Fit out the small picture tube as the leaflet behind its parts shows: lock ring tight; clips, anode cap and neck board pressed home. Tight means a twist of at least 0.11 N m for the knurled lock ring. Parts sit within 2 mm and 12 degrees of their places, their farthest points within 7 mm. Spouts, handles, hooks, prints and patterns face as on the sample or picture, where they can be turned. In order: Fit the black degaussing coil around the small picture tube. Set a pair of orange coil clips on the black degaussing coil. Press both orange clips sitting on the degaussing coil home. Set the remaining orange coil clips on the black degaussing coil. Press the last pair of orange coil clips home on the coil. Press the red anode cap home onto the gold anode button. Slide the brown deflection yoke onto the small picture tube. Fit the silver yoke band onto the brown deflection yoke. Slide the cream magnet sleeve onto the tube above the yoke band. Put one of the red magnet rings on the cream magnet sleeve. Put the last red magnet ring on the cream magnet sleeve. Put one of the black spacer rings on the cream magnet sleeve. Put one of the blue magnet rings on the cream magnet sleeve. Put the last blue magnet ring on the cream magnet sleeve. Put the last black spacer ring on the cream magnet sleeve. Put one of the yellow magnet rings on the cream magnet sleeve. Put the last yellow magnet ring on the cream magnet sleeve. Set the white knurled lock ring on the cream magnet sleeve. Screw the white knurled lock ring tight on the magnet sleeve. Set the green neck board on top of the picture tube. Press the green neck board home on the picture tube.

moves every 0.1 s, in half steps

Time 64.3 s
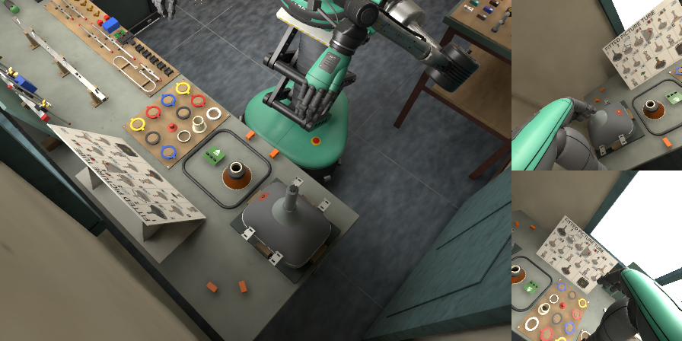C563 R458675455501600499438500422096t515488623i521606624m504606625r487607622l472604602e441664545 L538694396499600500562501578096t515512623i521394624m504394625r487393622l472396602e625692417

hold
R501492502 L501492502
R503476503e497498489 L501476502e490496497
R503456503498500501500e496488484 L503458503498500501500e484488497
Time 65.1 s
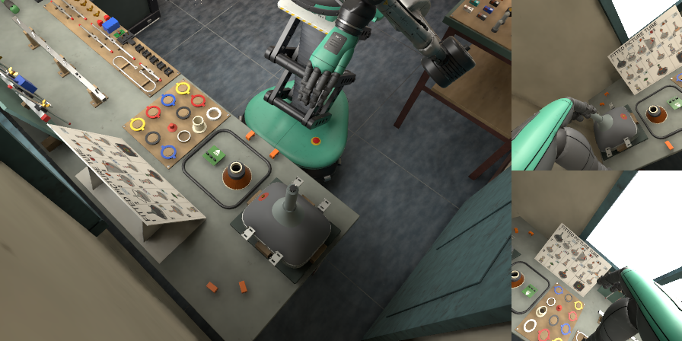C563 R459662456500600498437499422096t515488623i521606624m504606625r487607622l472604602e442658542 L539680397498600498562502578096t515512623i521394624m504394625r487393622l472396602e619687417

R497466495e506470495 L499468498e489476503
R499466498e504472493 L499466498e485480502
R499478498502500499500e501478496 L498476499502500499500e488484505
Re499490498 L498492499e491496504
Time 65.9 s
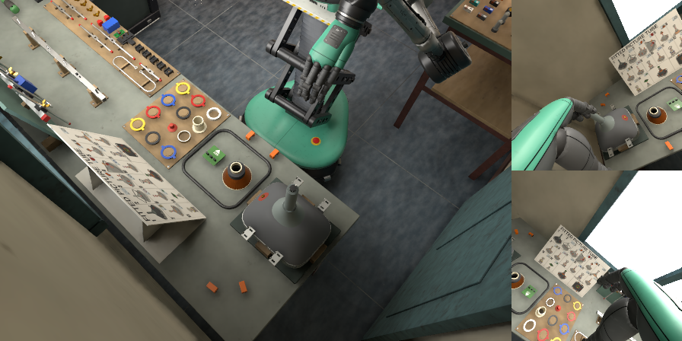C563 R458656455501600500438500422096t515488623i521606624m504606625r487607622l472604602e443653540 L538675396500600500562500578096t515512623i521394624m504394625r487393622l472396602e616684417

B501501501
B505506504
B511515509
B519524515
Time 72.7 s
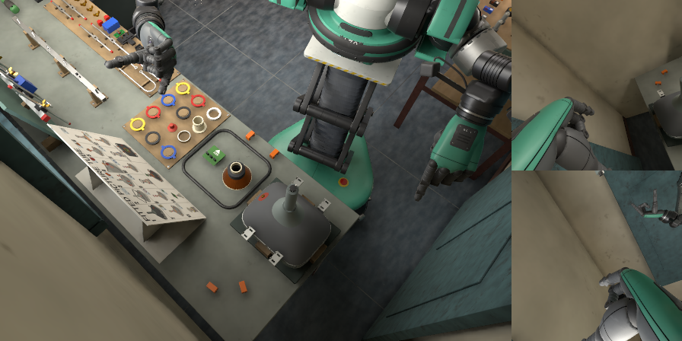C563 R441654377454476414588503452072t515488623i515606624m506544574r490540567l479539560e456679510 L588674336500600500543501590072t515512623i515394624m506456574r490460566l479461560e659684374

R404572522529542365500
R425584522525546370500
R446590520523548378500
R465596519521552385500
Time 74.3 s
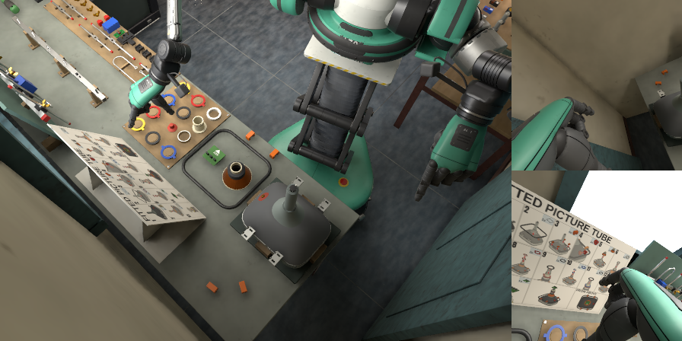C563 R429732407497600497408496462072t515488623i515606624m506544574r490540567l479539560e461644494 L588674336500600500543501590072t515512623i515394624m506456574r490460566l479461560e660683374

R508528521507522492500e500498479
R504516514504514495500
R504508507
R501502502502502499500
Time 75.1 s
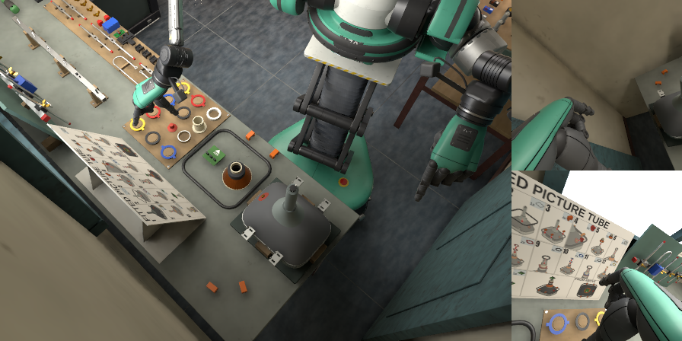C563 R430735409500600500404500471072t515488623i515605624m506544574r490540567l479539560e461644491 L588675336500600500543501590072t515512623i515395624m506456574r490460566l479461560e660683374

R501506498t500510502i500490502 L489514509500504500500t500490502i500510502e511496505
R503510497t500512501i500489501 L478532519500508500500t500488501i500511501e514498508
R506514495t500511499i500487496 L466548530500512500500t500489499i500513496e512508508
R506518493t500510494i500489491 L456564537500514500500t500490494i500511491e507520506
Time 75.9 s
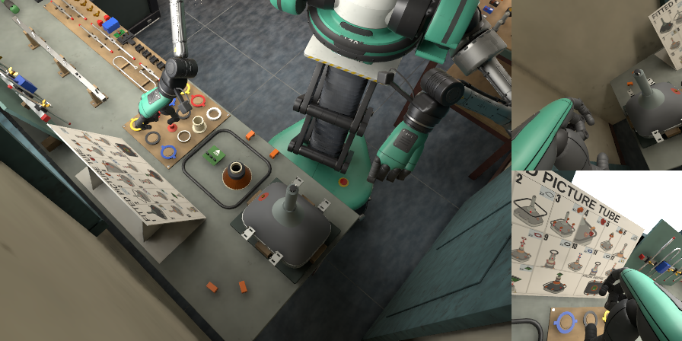C563 R432744407500600500404500470027t517517608i517574608m506544574r490540567l479539560e459646485 L570699350500600500560501580027t517483608i516426608m506456574r490460566l479461560e661690376

R512538489t500510497i500495499 L442582550500520500500t500490497i500505499
R512542489t500504499i500495500 L441582547500518500500t500496499i501505500
R512544487i500496500 L441584547500518500500i501504500
R512546487t500499500 L440584549502520501500t500501500
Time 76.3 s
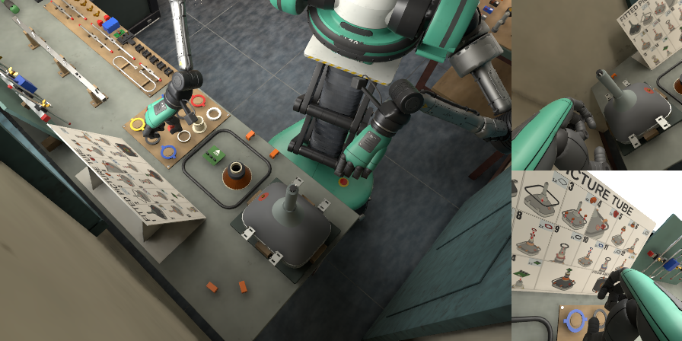C563 R435753404500600500404500470018t517523606i517568608m506544574r490540567l479539560e458649479 L558717360500600500570500571018t517477606i518432608m506456574r490460566l479461560e656698375

R512546487t500502500i500498500 L442584550501520502500t500499500i500502500
R512546487t500504500 L442582548499518502500t501496500
R512546487t500501500i500498499 L442582548499518502500t500499500i500502500
R512546487t501507498i502492497m500500498r500501498l500501498 L440582549500518500500t501493498i501508497m500500498r500500498l500500498
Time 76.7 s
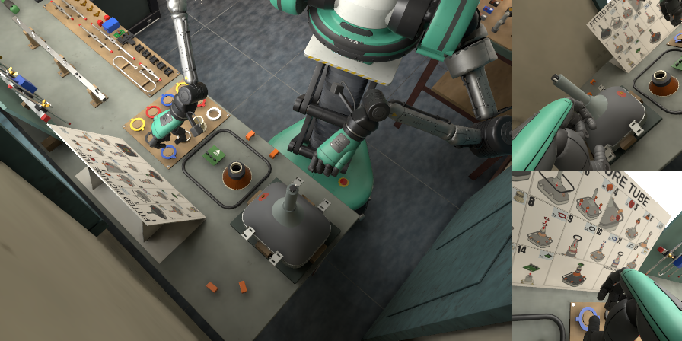C563 R437762401500600500405500470014t517525606i517566607m506543574r490540567l479539560e458654471 L546734370500600500579500561015t517475606i518434608m506456574r490460566l479461560e649708376

R512546487t501501500i500499500m500500501r500501499l500500499 L440584549500520500500t500499500i500501500m500500501r500500499l501500500
R512544487t501506498i501495498m500500499r500501498l500500499 L441584547500520500500t500499501i499497501m500500501
R512542487t500499501i499504501m500500501r500500501l500500501 L441584547499518502500t500501501r500500501l500500501
R512540489e506522466 L442582548499518502500
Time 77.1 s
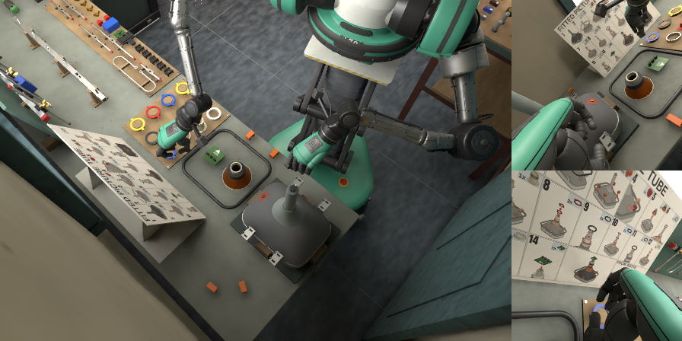C563 R439772399500600500404500470009t517530605i518564606m506543573r490540566l479539559e458659464 L534752380500600500587500550013t517473606i517433608m506456574r490460566l479461560e639717378

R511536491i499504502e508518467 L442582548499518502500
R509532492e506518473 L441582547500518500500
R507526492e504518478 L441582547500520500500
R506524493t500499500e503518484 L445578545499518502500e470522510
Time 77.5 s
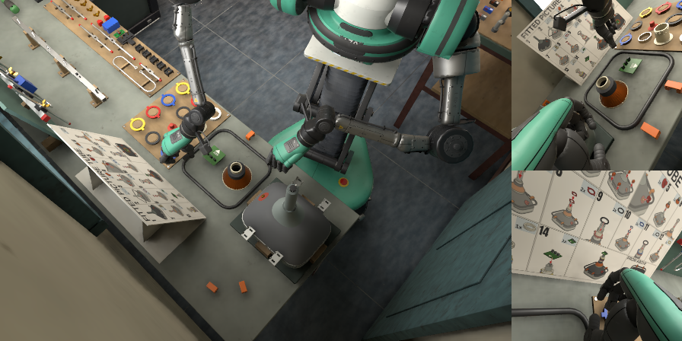C563 R441778397500600500405500470012t517528606i517566608m506543574r490540566l478539560e459663458 L521769390501600500593499537013t517473606i517433608m506456574r490460566l478461560e629725382

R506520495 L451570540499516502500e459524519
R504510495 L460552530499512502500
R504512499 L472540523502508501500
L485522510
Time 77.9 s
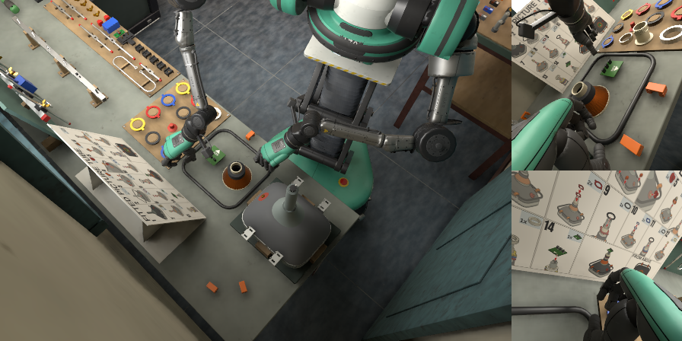C563 R442781396500600500405500470013t517527606i517566608m506543574r490540566l478539560e460666456 L514779395500600500595500530013t517473606i517433608m506456574r490460566l478461560e621729385

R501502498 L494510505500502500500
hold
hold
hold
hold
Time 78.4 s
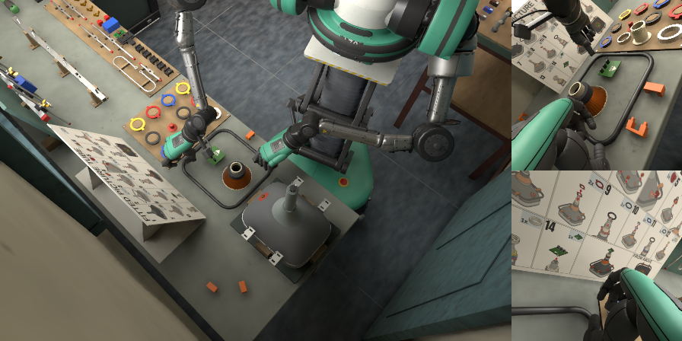C563 R442781396500600500405500470013t517527606i517566608m506543574r490540566l478539560e460666456 L514780396500600500596500529013t517473606i517433608m506456574r490460566l478461560e621729386

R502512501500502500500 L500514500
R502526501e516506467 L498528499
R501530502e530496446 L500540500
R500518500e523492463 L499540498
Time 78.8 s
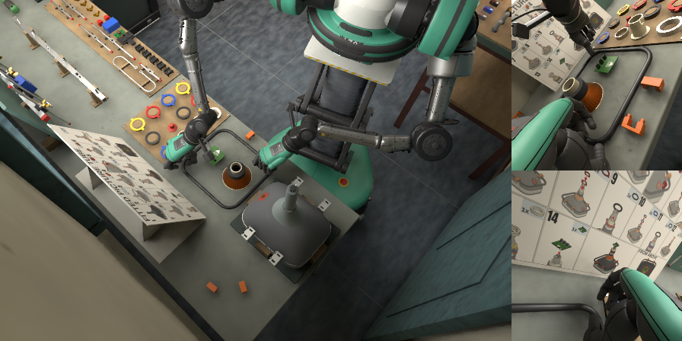C563 R442786396500600500404500471013t517527606i517566608m506543574r490540566l478539560e463666450 L513786396500600500596500529013t517473606i517433608m506456574r490460566l478461560e620731387

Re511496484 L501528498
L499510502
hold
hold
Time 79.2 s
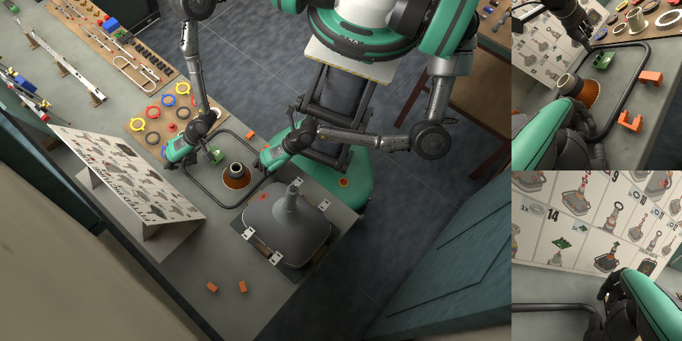C563 R442786396500600500404500471013t517527606i517566608m506543574r490540566l478539560e464666448 L513789396500600500596500529013t517473606i517433608m506456574r490460566l478461560e620731388

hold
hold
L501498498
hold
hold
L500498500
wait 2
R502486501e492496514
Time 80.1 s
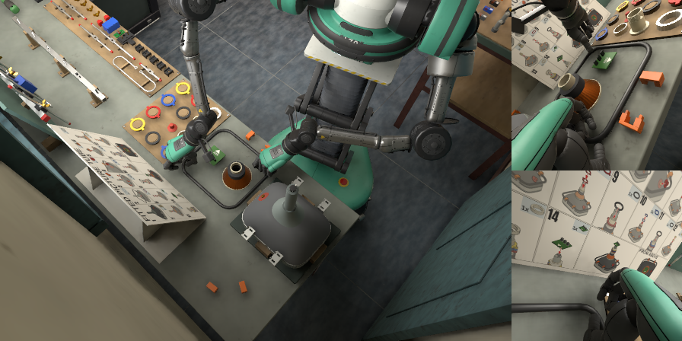C563 R442786396500600500404500471013t517527606i517566608m506543574r490540566l478539560e464666448 L513788395500600500596500529013t517473606i517433608m506456574r490460566l478461560e620731388

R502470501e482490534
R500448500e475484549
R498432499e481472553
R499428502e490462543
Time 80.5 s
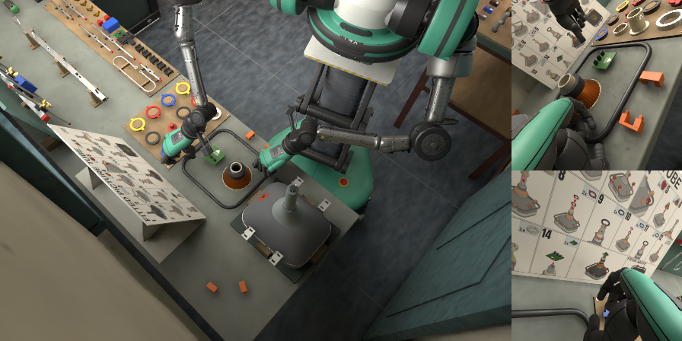C563 R442775396500600499404500471013t517527606i517566608m506543574r490540566l478539560e460662457 L513788395500600500596500529013t517473606i517433608m506456574r490460566l478461560e620732388

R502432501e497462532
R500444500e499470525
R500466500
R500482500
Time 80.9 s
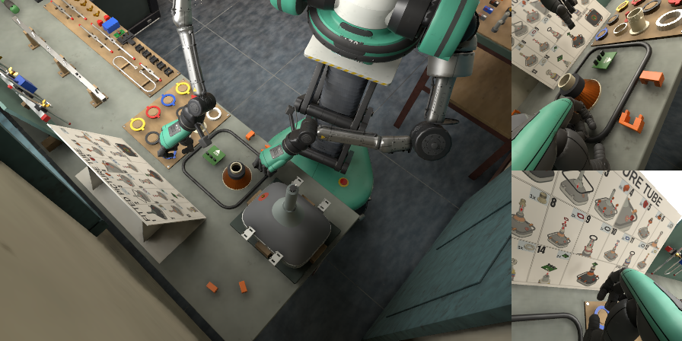C563 R442765396500600500404500471013t517527606i517566608m506543574r490540566l478539560e460656463 L514788395500600500596500529013t517473606i517433608m506456574r490460566l478461560e620731388

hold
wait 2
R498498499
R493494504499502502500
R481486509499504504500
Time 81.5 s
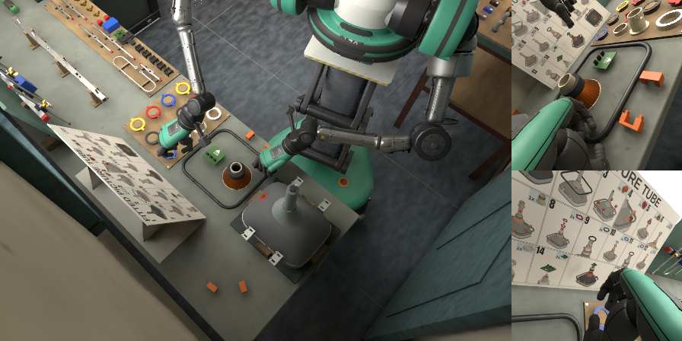C563 R442764396500600500404500472013t517527606i517566608m506543574r490540566l478539560e460655463 L513788395500600500596500529013t517473606i517433608m506456574r490460566l478461560e620731388

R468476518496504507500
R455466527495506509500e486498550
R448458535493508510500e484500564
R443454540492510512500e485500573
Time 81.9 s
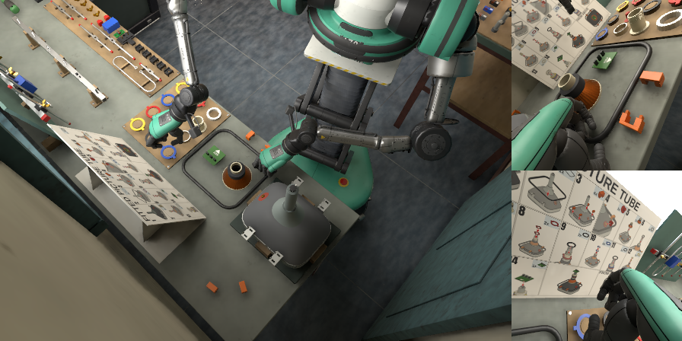C563 R433758401494600496403493476013t517527606i517566608m506543574r490540566l478539560e457654473 L513788395500600500596500529013t517473606i517433608m506456574r490460566l478461560e620731388

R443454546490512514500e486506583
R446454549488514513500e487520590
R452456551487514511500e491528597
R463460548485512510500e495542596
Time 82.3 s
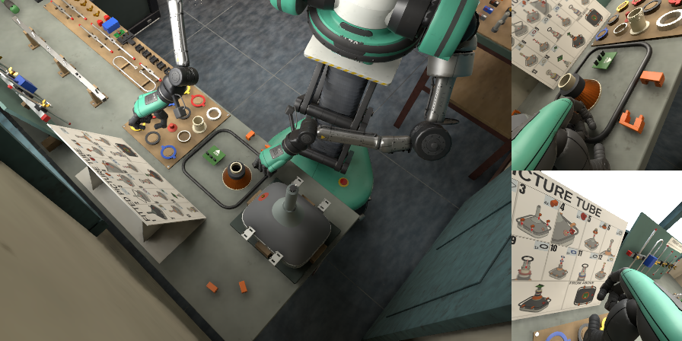C563 R423750409485598490403484484013t517527606i517566608m506543574r490540566l478539560e455658491 L513788395500600500596500529013t517473606i517433608m506456574r490460566l478461560e620731388

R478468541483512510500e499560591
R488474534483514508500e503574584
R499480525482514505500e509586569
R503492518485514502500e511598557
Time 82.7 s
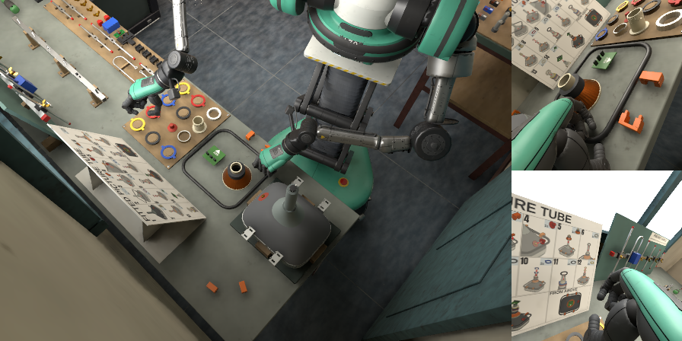C563 R418743417479596480403477496013t517527606i517566608m506543574r490540566l478539560e455672509 L513788395500600500596500529013t517473606i517433608m506456574r490460566l478461560e620732388

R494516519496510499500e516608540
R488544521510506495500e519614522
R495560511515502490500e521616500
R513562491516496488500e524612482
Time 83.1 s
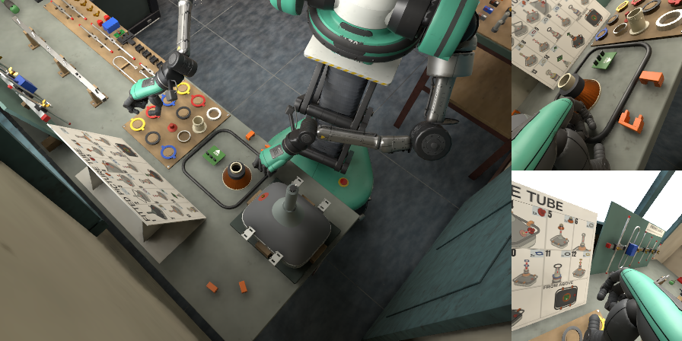C563 R417748421480596481402480502013t517527606i517566608m506543574r490540566l478539560e459695514 L513788395500600500596500529013t517473606i517433608m506456574r490460566l478461560e620732388

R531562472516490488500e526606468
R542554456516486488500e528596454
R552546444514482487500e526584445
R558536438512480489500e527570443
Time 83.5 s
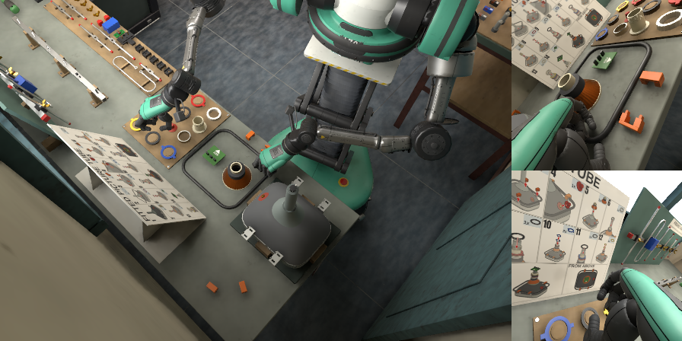C563 R426761413491599492401491491013t517527606i517566608m506543574r490540566l478539560e464715505 L513788395500600500596500529013t517473606i517433608m506456574r490460566l478461560e620731388

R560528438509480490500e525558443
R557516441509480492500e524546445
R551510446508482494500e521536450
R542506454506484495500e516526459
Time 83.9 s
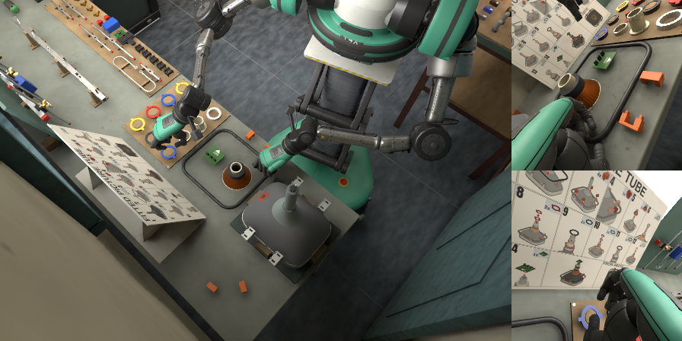C563 R436766402498600498403498478013t517527606i517566608m506543574r490540566l478539560e469725493 L513788395500600500596500529013t517473606i517433608m506456574r490460566l478461560e620731388

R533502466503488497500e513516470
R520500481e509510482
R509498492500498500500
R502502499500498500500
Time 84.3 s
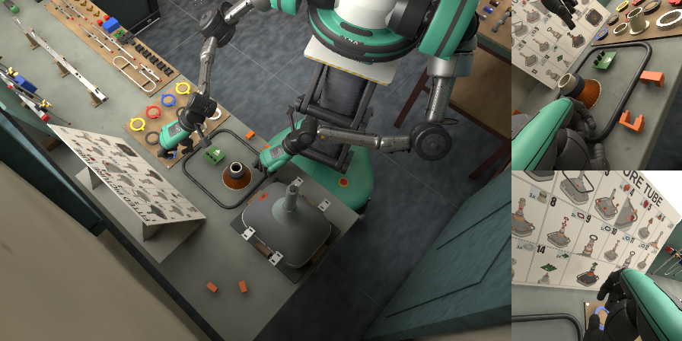C563 R442766396500600500404500471013t517527606i517566608m506543574r490540566l478539560e471728489 L513788395500600500596500529013t517473606i517433608m506456574r490460566l478461560e620731388

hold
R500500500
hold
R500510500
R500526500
